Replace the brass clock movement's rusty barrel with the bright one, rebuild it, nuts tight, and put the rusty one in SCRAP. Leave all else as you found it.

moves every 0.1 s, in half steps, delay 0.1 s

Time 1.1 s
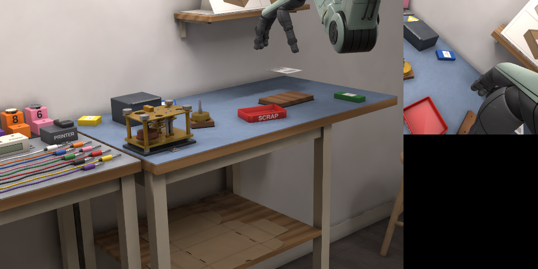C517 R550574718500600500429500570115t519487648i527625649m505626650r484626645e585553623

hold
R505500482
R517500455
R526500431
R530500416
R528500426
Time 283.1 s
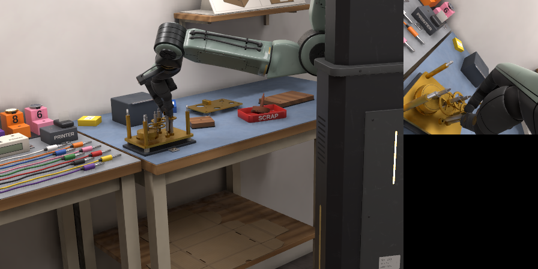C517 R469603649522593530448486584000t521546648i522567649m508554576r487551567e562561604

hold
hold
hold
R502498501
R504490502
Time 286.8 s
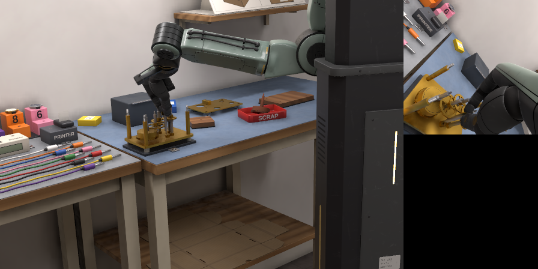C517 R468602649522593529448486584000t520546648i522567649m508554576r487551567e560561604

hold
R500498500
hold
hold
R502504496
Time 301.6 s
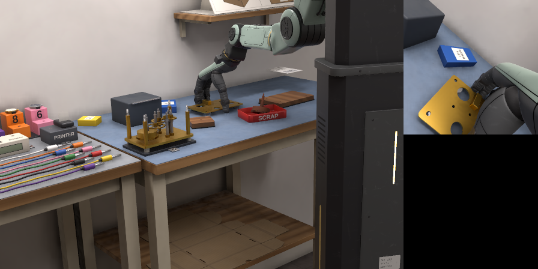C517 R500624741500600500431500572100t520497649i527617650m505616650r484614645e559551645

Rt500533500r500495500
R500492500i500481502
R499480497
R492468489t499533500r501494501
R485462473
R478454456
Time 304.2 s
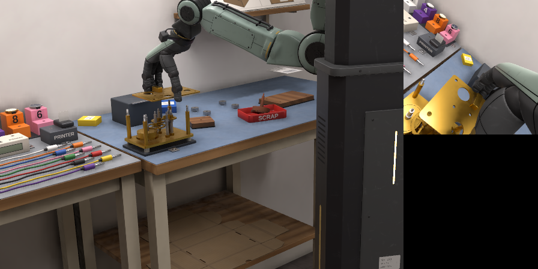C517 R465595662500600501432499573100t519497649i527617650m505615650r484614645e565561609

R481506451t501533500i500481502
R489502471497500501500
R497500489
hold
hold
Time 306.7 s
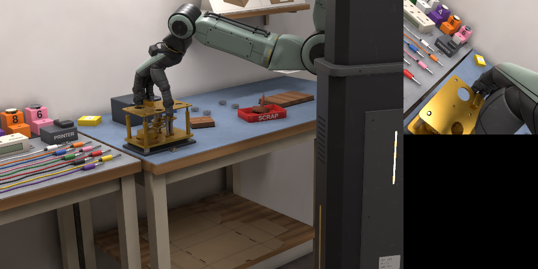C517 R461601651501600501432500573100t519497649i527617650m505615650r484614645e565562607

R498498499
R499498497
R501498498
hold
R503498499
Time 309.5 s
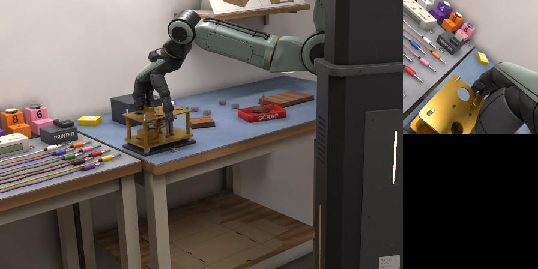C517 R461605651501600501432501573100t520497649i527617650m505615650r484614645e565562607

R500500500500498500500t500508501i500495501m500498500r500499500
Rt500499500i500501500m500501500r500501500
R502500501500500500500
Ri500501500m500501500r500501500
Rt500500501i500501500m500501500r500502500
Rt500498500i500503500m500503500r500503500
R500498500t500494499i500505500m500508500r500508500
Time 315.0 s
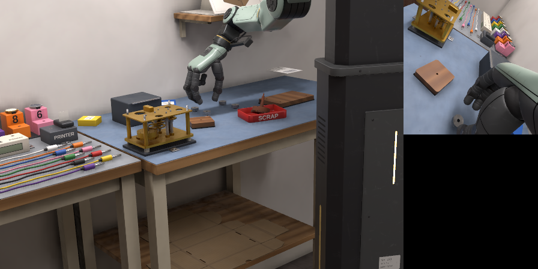C517 R495616727500600500409500460037t520528648i530584650m508585650r487548580e552536667

R500532500t500508499i500495499m500496499r500500497
R500528500t499500500i500499500m500499500r499500500
R500524500t500499500i500499500m500499500r500500501
R500514500t500501501i500497501m500496501
R500504500500498500500i500496500
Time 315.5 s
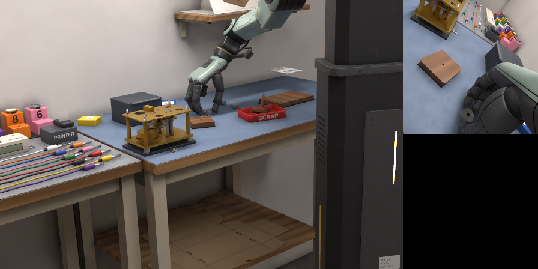C517 R496624727500600500409500460032t519530648i530581650m508582650r486548580e550531671

Rt500504500i500495500m500495500
R500500500500502500500t500505500i500494500m500494500
R500500500500502500500t500505500i500495500m500494500
Rt500504500i500494500m500494500
Rt500501500i500494500m500494500
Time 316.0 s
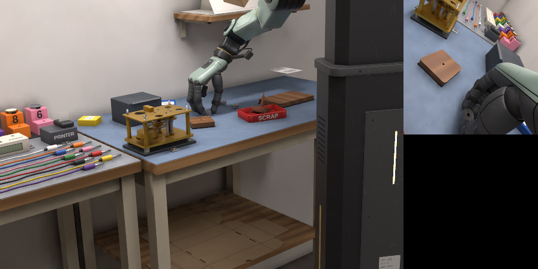C517 R496624727500600500409500460018t520536649i530573650m508573650r487549580e550531672

Rt500505499i500497499m500498499
Rt501513496i499496498m500496497r500500497
Rt502521494i499494497m500494496r500500496
Rt502520494i499492497m500492496
Rt502519494i499490497m500490496r500500497
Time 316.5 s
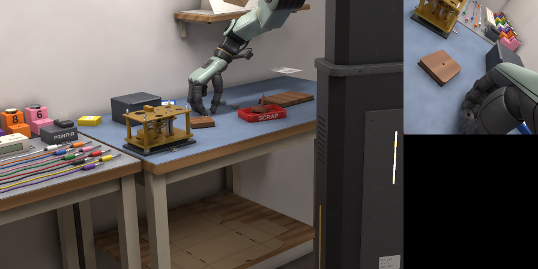C517 R496624727500600500409500460014t519538648i531571650m508572650r487549576e550531672

R498498499r500500497
R496482495i498491497r500500497
R493464487500498500500r500500497
R484458471500494500500r500501497
R477460455500490500500
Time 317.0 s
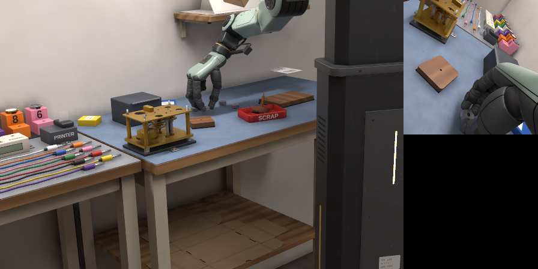C517 R494619725500600500409500459014t519539648i531571650m509572650r487549572e551535668

R469456444500488500500t503518495r500501497
R460448432498486499500
R454442422498484499500
R451438411498480499500t504519494r499502499
R447438400498478499500
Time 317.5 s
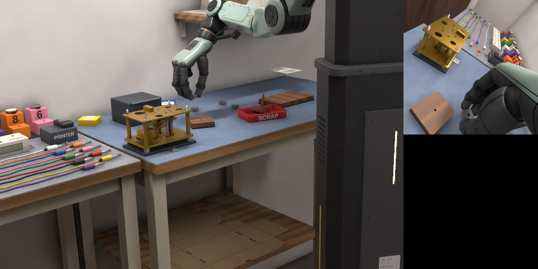C517 R484605707500600501415501447014t519538649i531570650m509572650r487550568e550544654

R446446391497478501500
R446458386497478501500
R446470382497478501500
R449480376498478499500
R453490374498478499500
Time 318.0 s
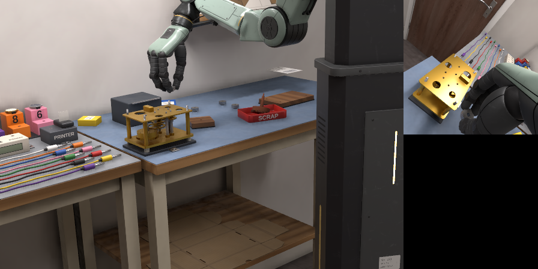C517 R469592677500600501428501430014t520538649i531571650m509572650r486552568e545550640

R455498375497478501500
R456502376497478501500
R460504382499478502500
R471506400499482502500
R481510421497488501500
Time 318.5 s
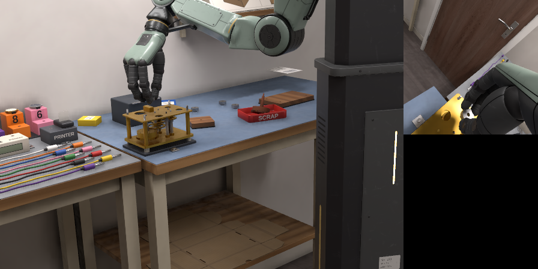C517 R458592643500600501444501417014t520538649i531571650m509572650r486552568e541553627

R490516451497492501500
R495520477
R498514492
hold
hold
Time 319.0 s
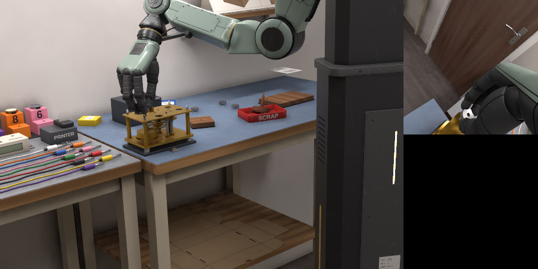C517 R456596634500600500448501415014t520538649i531571650m509572650r486552568e541554622

R501504498
R499506497
R499506497
R498504499
hold
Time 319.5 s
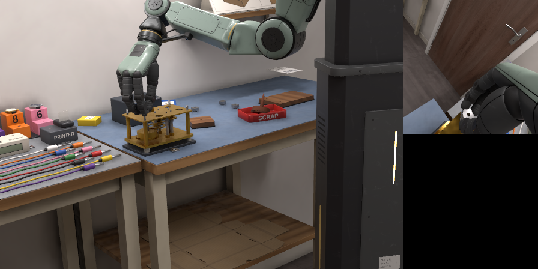C517 R455597633500600500448500415014t520538649i531571650m509572650r486552568e542554622

R501500498
R503502499
R504502500
R504502502t504519494
hold
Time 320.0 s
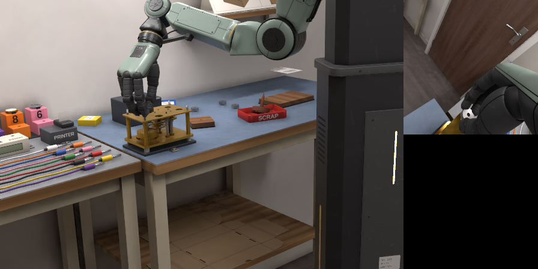C517 R456597633500600500448500415014t520538648i531571650m509572650r486552568e542554622

R499502502
R499504502
hold
R501502498
R501502498
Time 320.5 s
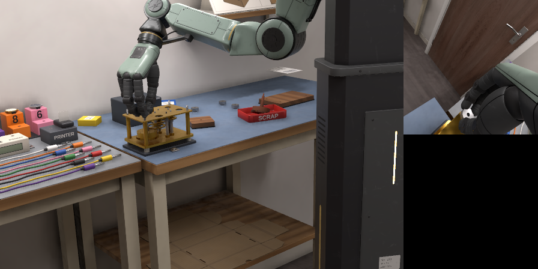C517 R456598634500600500448500415014t521538649i531571650m509572650r486552568e542554622

R500504500
R500502500
hold
hold
hold
R500504500
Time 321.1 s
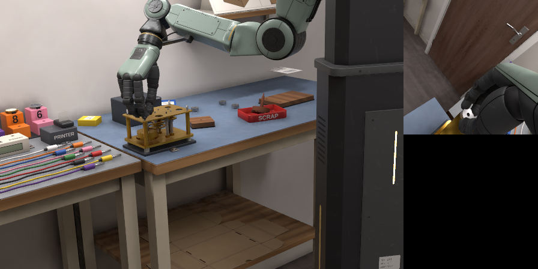C517 R456599634500600500448500415014t521538649i531571650m509572650r486552568e542554622

R500510500
hold
hold
hold
R502500501500536500500t504523492i497488496m499488495
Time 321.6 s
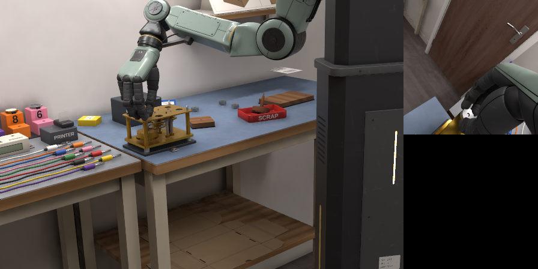C517 R455600634500600500448500415014t521538649i531571650m509572650r486552568e542554622

R504500502500572500500t504525491m499487494
R504500500500582500500i497488495
R504500500502574501500t503518494i498490496m499490496
R504500500502544501500t501506499i500497499m500497499
Rt500499500i501500500m501500500
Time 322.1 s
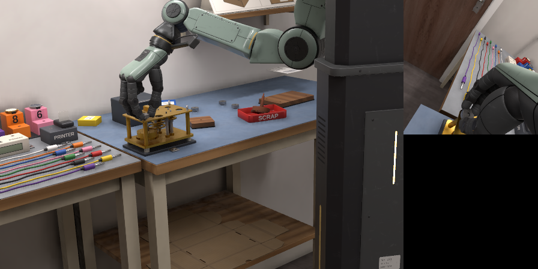C517 R456600634500600500411500455013t521539648i531571650m508572650r486552568e555559614

R502500501500504500500m500500499
Rt501499500i499501500m500500499
R493500496t501499500i499501500
R486498492t501497500i499503500m500502500
R488498493t500494500i500508500m500507500r500499503
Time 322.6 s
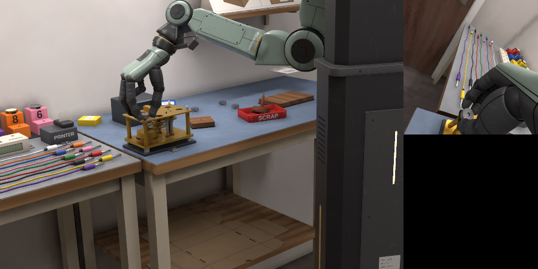C517 R455600634500600500408500461018t521536649i531573650m509574650r486552568e557560613

Rt499494499i500508500m500508500r500499506
Rt499496499r500499506
Rm499502500r500499506
R500498496t499500500r501498505
R499500481t500502501r501498505
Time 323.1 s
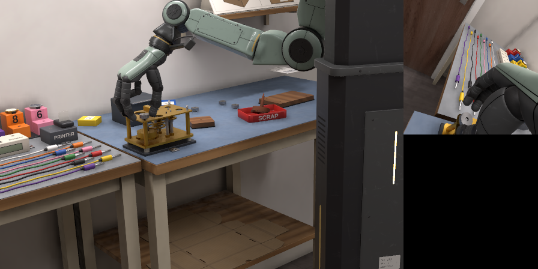C517 R454600633500600500408500461035t520527648i531582650m509582650r486550575e556560613

R495500468t500503501
R480500471t500504500
R465500481t500506499
R461500501t499506499
R465500522t498506499
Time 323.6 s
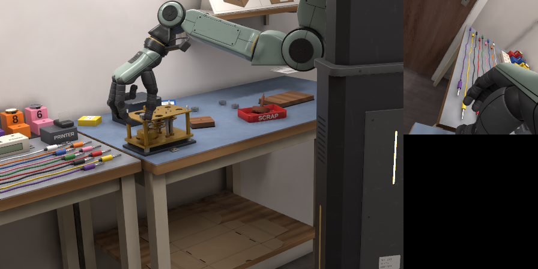C517 R450600626500600500408500461036t521527649i531582650m508582650r487548580e554559612

R481500540t496504499
R498500545t495500500
R521500537t495497500
R537500520t497496501
R539500499t499496501
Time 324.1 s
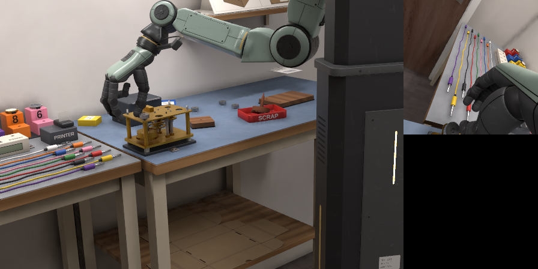C517 R447600634500600500408500461028t518535648i531582650m508582650r487548580e550558616

R535500478t501494501
R519500465t503496501
R501502457t505499500
R478500465t505502500
R463500480t504504499
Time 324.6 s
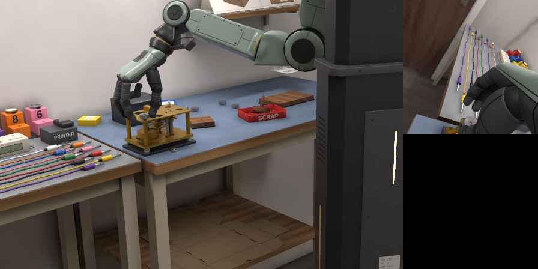C517 R454600629500600500408500461037t517526649i531582650m508582650r487548580e557560612

R458500502t502505499
R463498521t499506499
R482498538t496504499
R501500544t494501500
R521500537t493497501
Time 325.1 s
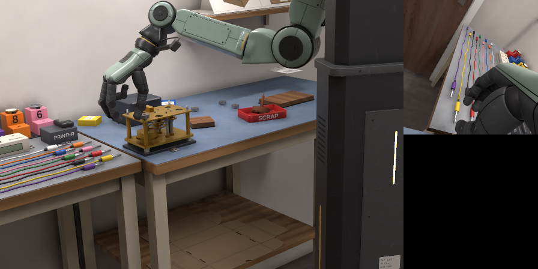C517 R445600630500600500408500461028t525534648i531582650m508582650r487548580e549558615

R538502523t494494501
R543502501t497492502
R538502480t500492502
R522502464t503493501
R501502457t505497501
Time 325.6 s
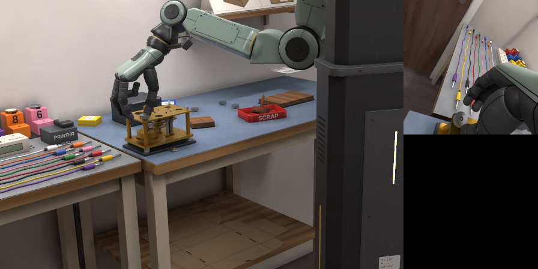C517 R453600634500600500408500461033t514530649i531582650m508582650r487548580e555559614

R480500466t505500500
R466500479t504504500
R461500501t502506499
R463500521t500507499
R480500537t496508498
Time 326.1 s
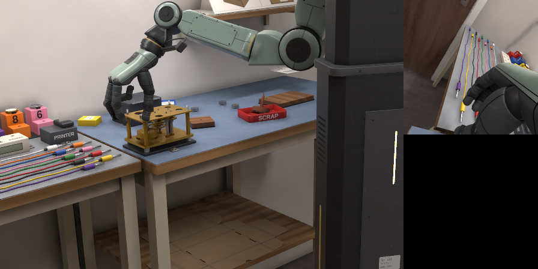C517 R448600626501600500408501461038t524525650i531582650m508582650r487548580e552559613

R499500547t491505499
R521500541t490500500
R538502526t492495501
R543502501t496492501
R539502483t499492501
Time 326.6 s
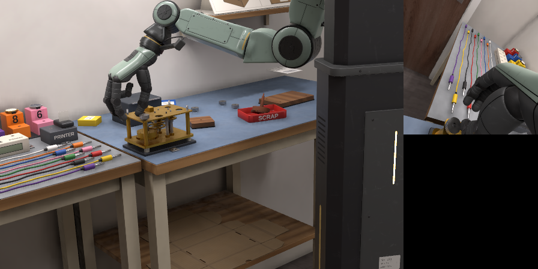C517 R449600635500600500408500461025t516537647i531582650m508582650r487548580e551558615

R523500483t502495501
Rt504497501
R498500499t504500501
Rt503502500
R499500497
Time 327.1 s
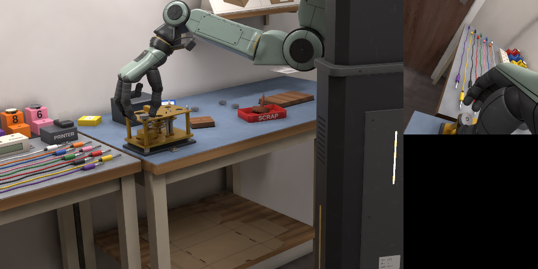C517 R454600633500600500408500461035t517528649i531582650m508582650r487548580e556560613

R499500481
R493500467t501503500
R479500468t502504500
R464500478t502506499
R459500500t501507499
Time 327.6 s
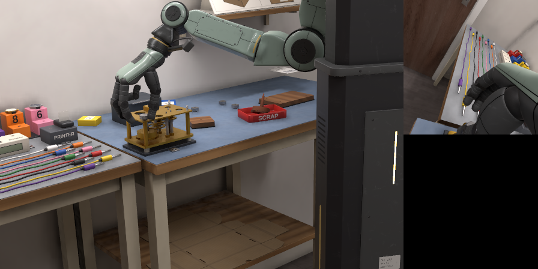C517 R452600627500600500408500461037t520526650i531582650m508582650r487548580e556560612

R463498521t499507499
R481498540t497504499
R501500544t496501499
R520500534t497498500
R535500519t498495501
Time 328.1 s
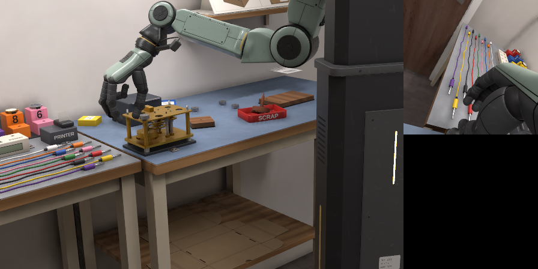C517 R445600633500600500408500461026t521537647i531582650m508582650r487548580e549558615

R540500497t499493501
R537502479t501492502
R522502464t504493502
R503502456t506497501
R479500463t505501500
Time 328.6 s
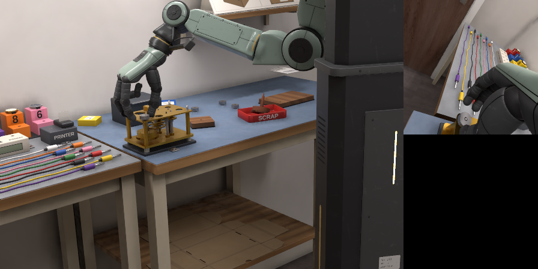C517 R454600632500600500408500461035t516527649i531582650m508582650r487548580e556560613

R462502477
R459500500t501504500
R466498520t499505499
R482498538t496505499
R500500546t493502499
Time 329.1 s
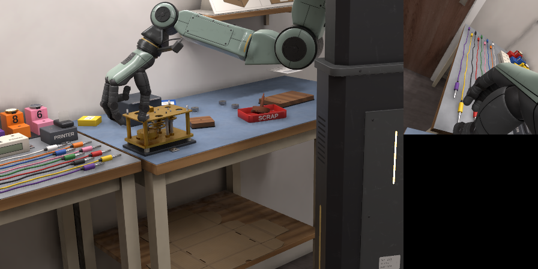C517 R446600628501600500408501461033t526530649i531582650m508582650r487548580e551558614

R523502538t492498500
R538502523t494495501
R543502501t497492502
R541502484t500492502
R533502486
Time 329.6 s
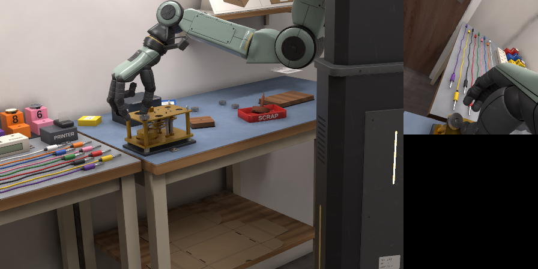C517 R451600635500600500408500461030t515533648i531582650m508582650r487548580e553559615

R523504496500494500500t503499500i500498500m500498500
R509502505500468500500t503502500
R503502504499438497500t502503500
R498502504499420497500t502503500
R498502504500412500500
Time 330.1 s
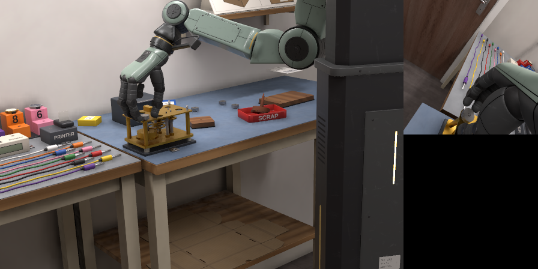C517 R456601633500600500420500440030t519531649i531580650m508580650r487548580e552558616

R498502504500410500500
R498500504498414499500t499502500i500498500m500499500
R499500502498444499500t498504500i500494500m500495500
R500500500498478499500t498504500i500494500
R501500498t499505500i500494500m500495500
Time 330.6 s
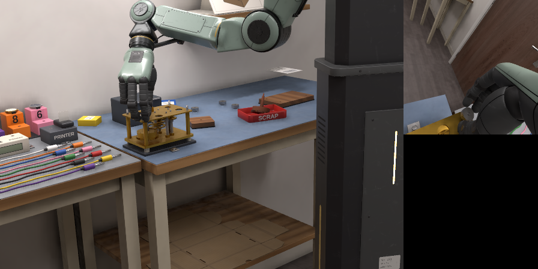C517 R456601634499600500481500402024t520535649i531578650m508578650r487548580e533549626

Rt499505500i500498500m500495500
Rt500505500m500495500
Rt500504499i499496499m500498499
R499502502t501513496i499491498m500495497r500500497
R499502502500502500500t502522492i498487496m500490495r500500496
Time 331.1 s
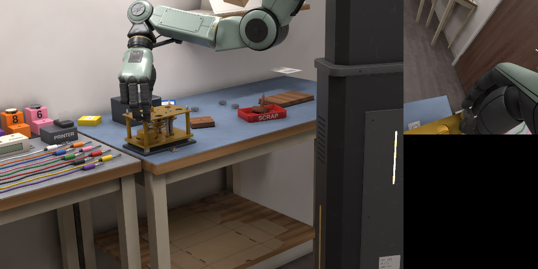C517 R456601634500600500483500401016t520539649i531573650m508573651r487548580e532549626

Rt503525491i498486495m499489495
Rt502518494i498490496m499492496r500500496
Rt502515495i498491497
Rt502517494i498490497m500492497r500500497
R500500500500504500500r500501497
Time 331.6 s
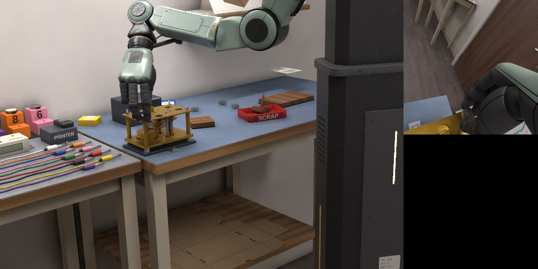C517 R456601634500600500482500402012t519541648i531572650m507572649r487548574e532549626

R500500500500536500500t502516495i498491497m500493497r500501497
R500500500500572500500r500501497
R503500499502588501500t502518494i497490496m500492497r500501497
R503500499501588503500t502520493i497488496
R500500500499584502500t503523491i497487495m500490495r499502499
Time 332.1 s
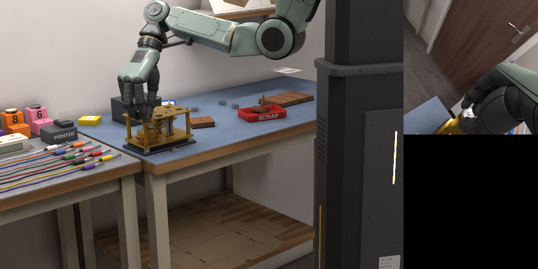C517 R456601634501600500441501419012t519541648i531572650m508572649r487550569e544555621

R500502500500578500500r499502499
R500500500502574501500
R500500500502568501500
R500500500502564501500t505521493i498489496m500490496
R499500502502548501500t507523492i497488496m499488495
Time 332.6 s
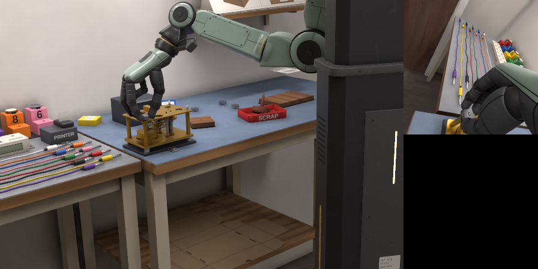C517 R456601633500600500402500479012t516541648i531571650m508573649r486552567e561561610

Ri497488496
hold
Rt508523492
R500500504500502500500
R500500504500516500500
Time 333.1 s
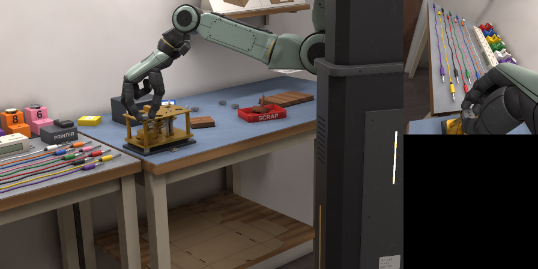C517 R456601633500600500400500500012t516541648i531571650m507573649r486552567e565562608

R501500503500540500500
R501500503500556500500
R501500503500560500500
R501500503501554498500t510523492
R502500505501534498500
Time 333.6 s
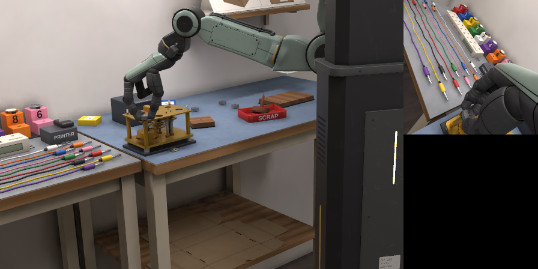C517 R456601633499600500407499536012t515541648i531570650m507574649r486552567e568562606

R502500505t513524492
hold
hold
R503500504501528498500
R503500504501554498500t514525491
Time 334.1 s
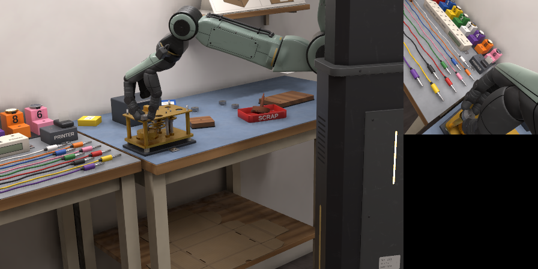C517 R456601633499600500412499548013t515540648i531570650m508574650r486552567e567562605

R501500503500544500500
R500500500498520499500i497486495m500493497
hold
R500500500
hold
